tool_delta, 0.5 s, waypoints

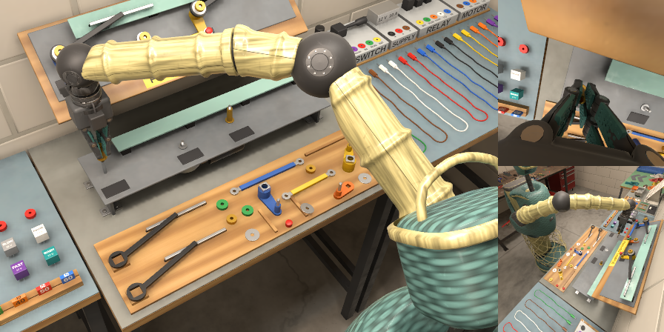R -314 949 896, 0 100 1, 84 -1 55, 8. Camera 1120, 2 75 66, 100 -3 0

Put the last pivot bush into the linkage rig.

R500499506500500500492
